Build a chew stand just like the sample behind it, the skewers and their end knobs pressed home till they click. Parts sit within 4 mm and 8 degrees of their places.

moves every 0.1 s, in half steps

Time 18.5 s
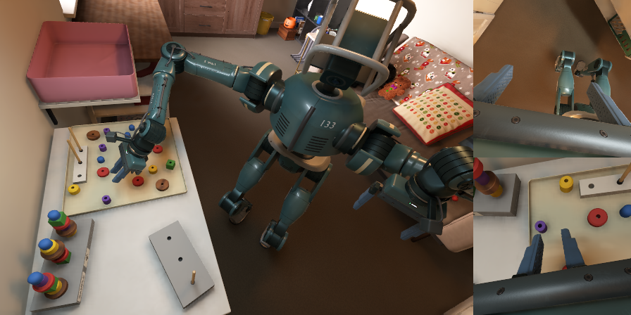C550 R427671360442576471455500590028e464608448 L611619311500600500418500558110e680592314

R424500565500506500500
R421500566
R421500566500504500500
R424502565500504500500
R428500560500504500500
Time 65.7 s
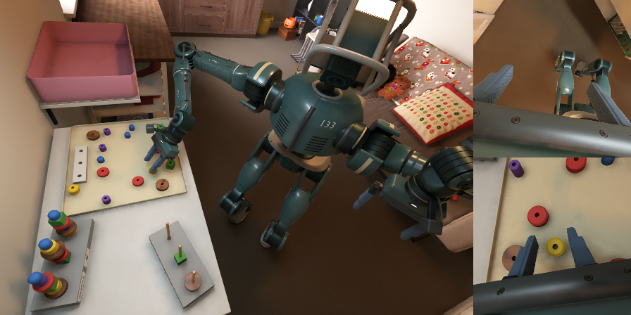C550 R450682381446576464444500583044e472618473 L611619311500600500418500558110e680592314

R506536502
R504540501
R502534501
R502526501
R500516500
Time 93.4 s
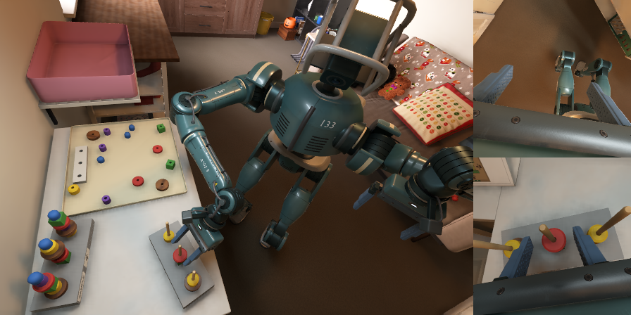C550 R492669302448576462441500581060e482613386 L611619311500600500418500558110e680591314

R510414525500502500500e491446518
R488424543500504500500
R463448559500506500500
R440476569502506501500
R427496573502508501500
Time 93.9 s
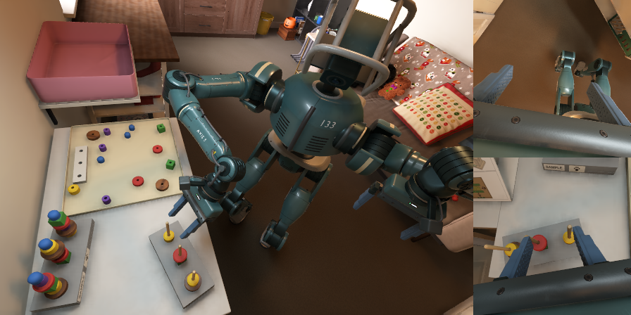C550 R486652315446576464444500583060e475604398 L611619311500600500418500558110e680591314

R427508575501508498500
R427512575501508498500
R426516577500508500500
R427518575500508500500e476510585
R427520575502508501500e483508585
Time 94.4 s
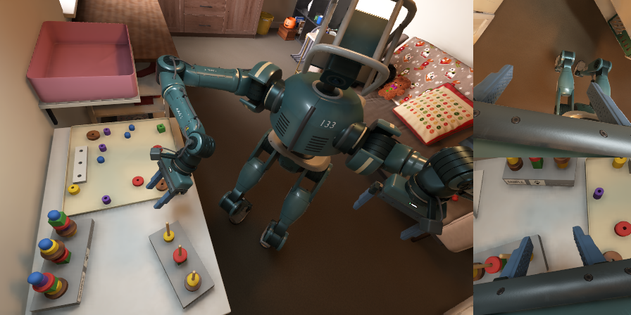C550 R465655336444576468450500587060e465607422 L611619311500600500418500558110e681591314

R429520576502508501500e488510588
R429520576500508500500
R427518573500508500500
R427520575500508500500
R427518575500508500500
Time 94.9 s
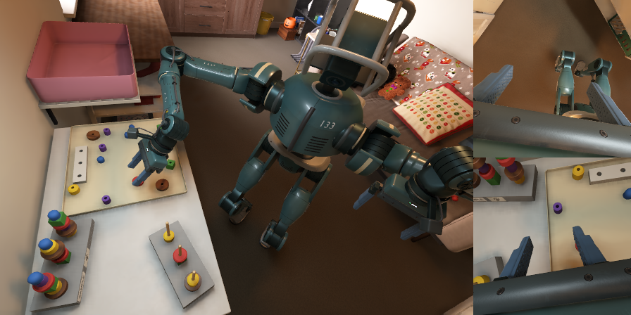C550 R446660355442577472456500590060e464611446 L611619311500600500418500558110e680592314

R429518576500508500500
R429520574500508500500
R427520573500508500500
R427518575500506500500
R427518575502506501500
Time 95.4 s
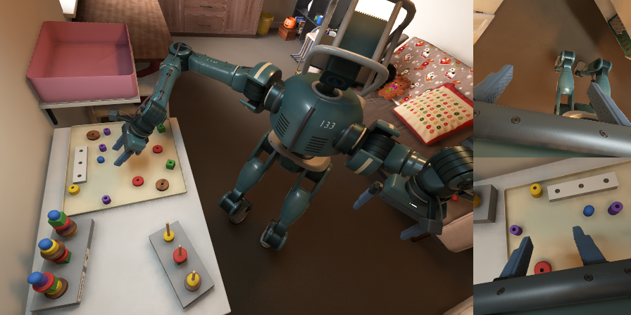C550 R424666377440577476463500593060e468616465 L611619311500600500418500558110e680592314

R427520575502508501500
R427520575499508502500
R429520576499508502500
R429518574500508500500
R429518574500508500500
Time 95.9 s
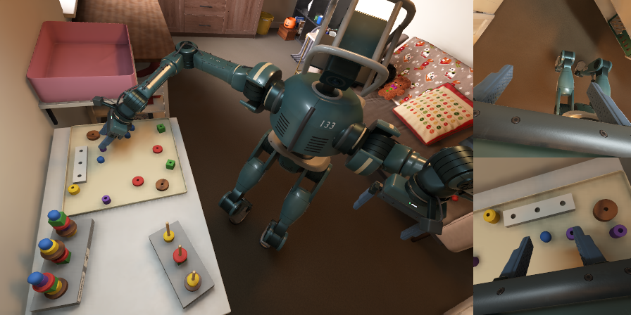C550 R403672398439577481470500595060e472618474 L611619311500600500418500558110e680592314

R429518576500508500500
R429522576500508500500
R430524572500508500500
R444530558
R466534534499504502500e493498491
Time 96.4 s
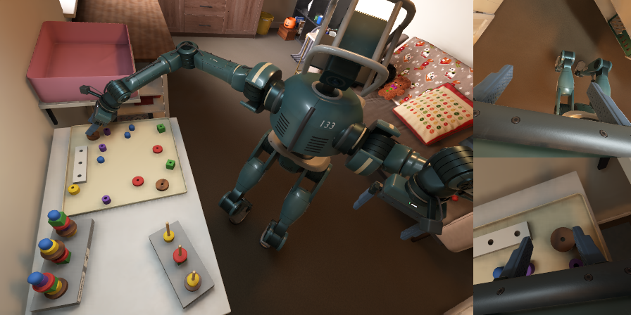C550 R384679418438577485476500597060e473619475 L611619311500600500418500558110e680592314

R485528516e495498492
Re497498497
hold
hold
R500500500
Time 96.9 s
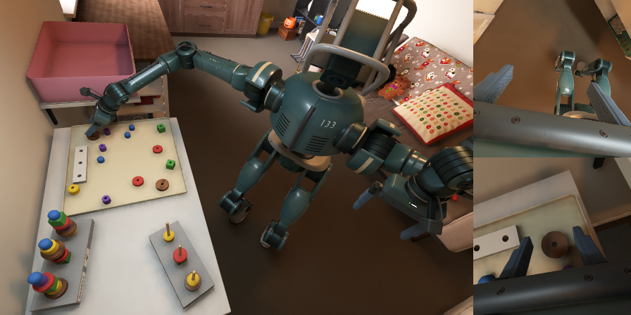C550 R382682420437576485477500597060e472618474 L611619311500600500418500558110e681591314

R498510499
R497526497
R500536496
R501538498
R500530500
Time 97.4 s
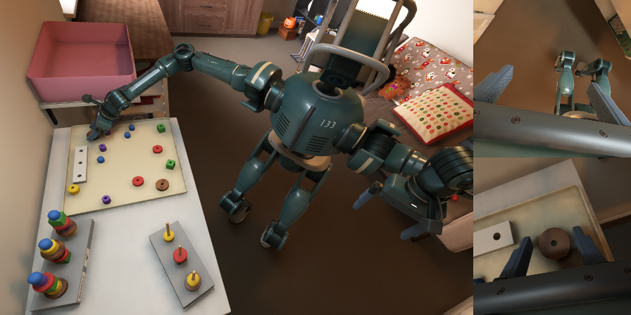C550 R382690419437576485477500597060e471619471 L611619311500600500418500558110e681591314

R499520502
R500512500
hold
hold
R500502500501500498460
R500502500501500498460
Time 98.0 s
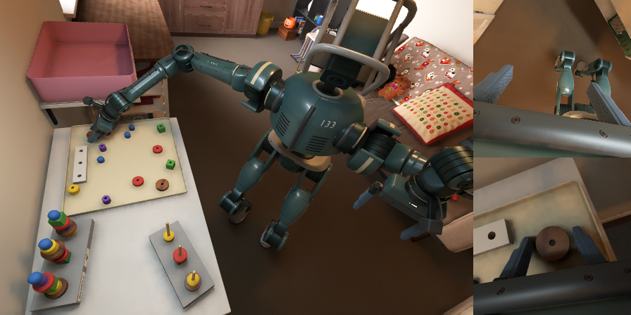C550 R382692419437576485477500597058e470620470 L611619311500600500418500558110e681591314

R500502500502500501460
R499502502502500501460
R500502500500500500490
R499502502500500500490
R499498502500500500490
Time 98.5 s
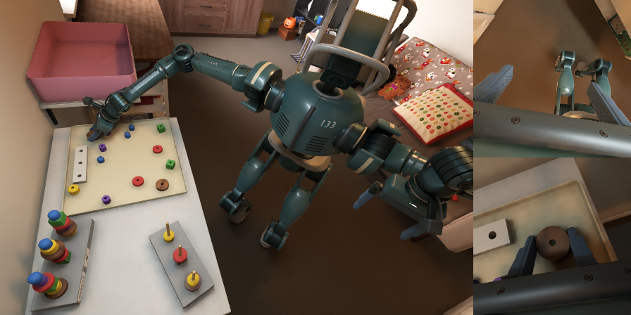C550 R382692419437576485477500597046e470620470 L611619311500600500418500558110e681591314

R499476502
R501448496
R517432483500498500500
R534434466500496500500
R551452449500494500500
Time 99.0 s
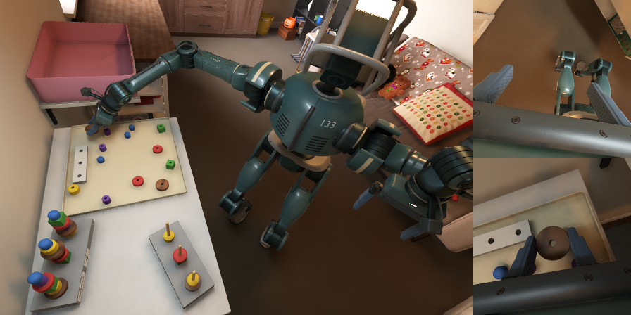C550 R387677414437576484475500597046e473618475 L611619311500600500418500558110e680591314

R565472437500492500500
R570482433500492500500
R573484431501492498500
R573482431501492498500
R571482431500492500500
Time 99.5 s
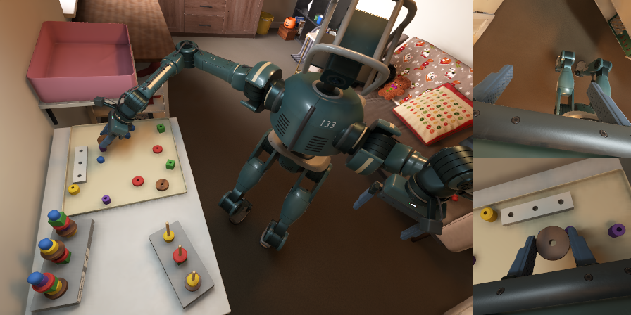C550 R406672397439577480469499595046e473617474 L611619311500600500418500558110e680591314

R571482431498492499500e488492476 Le500502500
R570484433498492499500e487490472
R570482433500492500500e485490466
R572484433501492498500e483490459
R571482431500492500500e482488452
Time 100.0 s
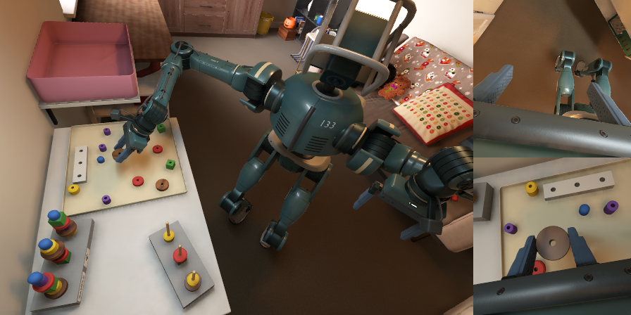C550 R426667378440576475462500592046e469615466 L611619311500600500418500558110e680592314

R571482431500492500500
R573482431500492500500
R572484433501492498500
R570484433501492498500
R571482431500492500500e490480430
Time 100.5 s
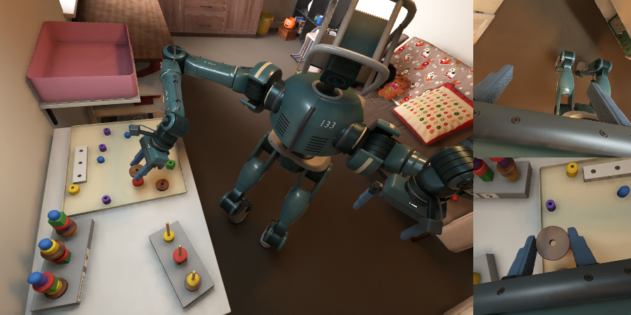C550 R448662357443577471454500589046e464612449 L611619311501600500418500558110e680591314

R573482431500492500500
R573482431500492500500
R570482433500490500500
R570482433500490500500
R570482433498492499500
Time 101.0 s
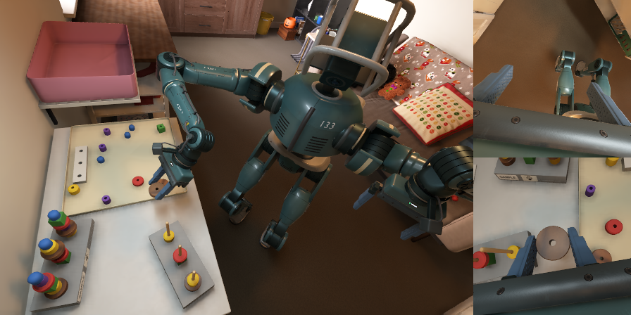C550 R468657339445576466447500585046e465607427 L611619311501600500418500558110e680592314

R571482431498492499500
R570482433500492500500e525480417
R567482436500492500500
R553486451500494500500
R535494469500496500500
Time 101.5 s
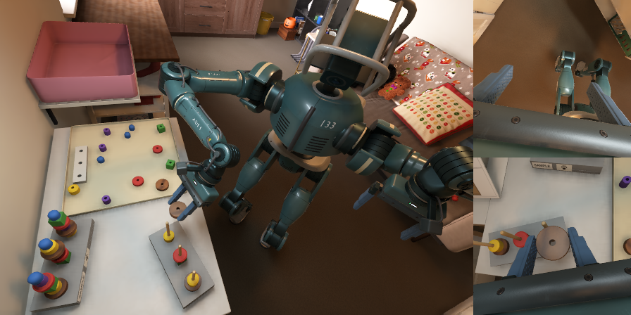C550 R486652323447576463442499581046e471603406 L611619311500600500418500558110e680592314

R516496485
R504498495
hold
hold
R480502486
R461504472
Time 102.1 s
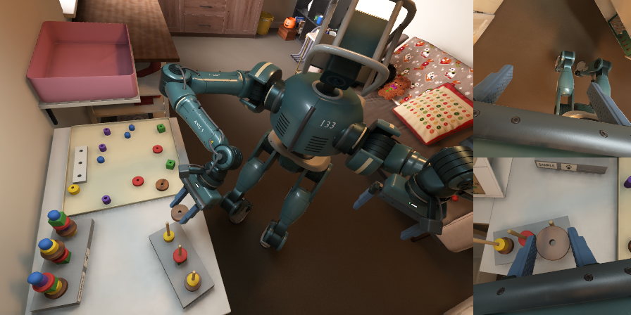C550 R485652320448576462441500581046e472604403 L611619311500600500418500558110e680592314

R461506472
R469506480
R483506489
R495508496
R500512500
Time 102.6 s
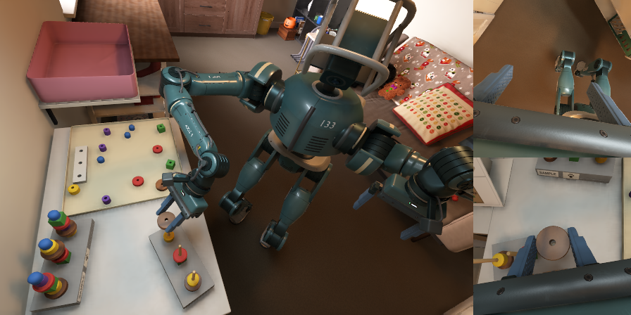C550 R478654315448576462441500581046e472605402 L611619311500600500418500558110e680592314

R502518501
R502540501
R500562500
R500580500e501530492
R502584501
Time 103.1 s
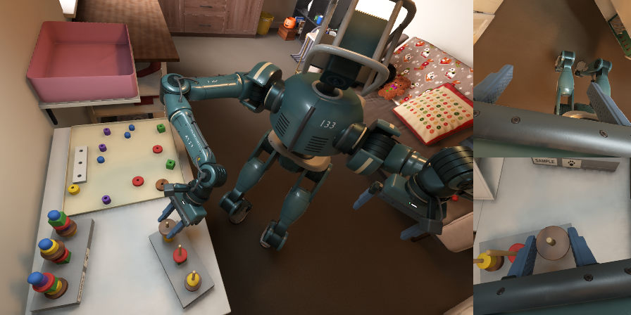C550 R478668315448577462441500581046e472611401 L611619311500600500418500558110e680592314

R502564501
R500540500
R500518500
hold
hold
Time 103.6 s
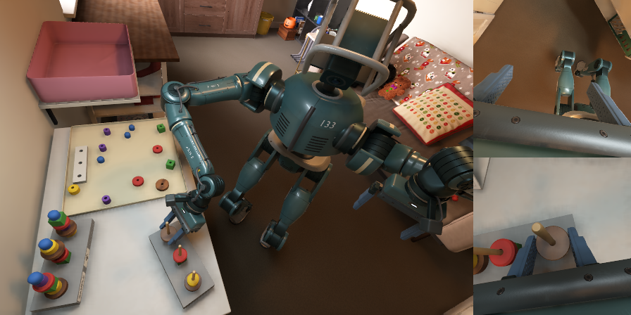C550 R479678315448576462441500581046e473616400 L611619311500600500418500558110e680592314

R499500502500500500511
hold
R500500500
hold
R502496501
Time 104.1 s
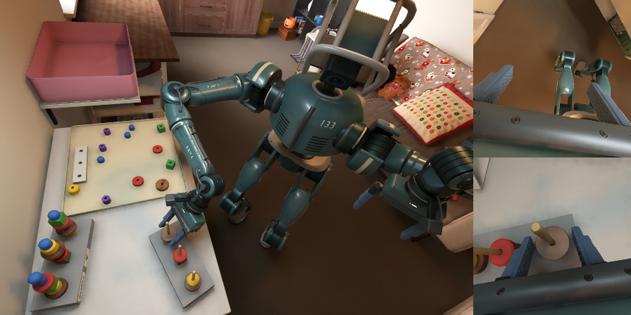C550 R479678315448576462441500581057e473616400 L611619311500600500418500558110e680592314

R507474505
R512446509
R517426513
R519416518
R512422537
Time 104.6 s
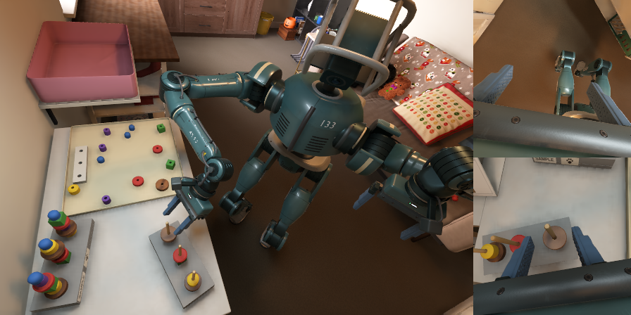C550 R483660319448576462441500581057e472609403 L611619311500600500418500558110e680592314

R501440560
R487474580
R473506593
R469520599e476508598
R468524601e481512606
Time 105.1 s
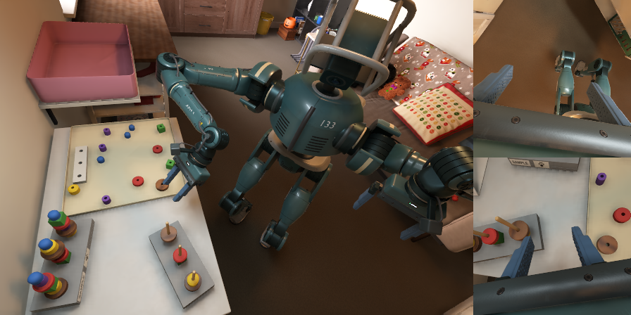C550 R477657344448576462441500581057e465606424 L611619311500600500418500558110e680592314

R469522599e488518611
R469522599e499518615
R470522598
R471520598
R469520599
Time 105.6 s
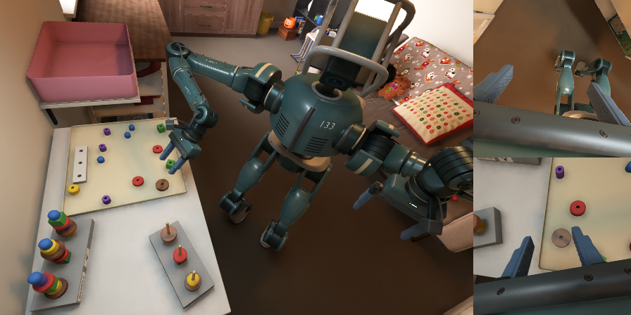C550 R468663371448576462441500581057e466613457 L611619311500600500418500558110e680592314

R469522599
R470520598
R470520598
R467522599
R469520599
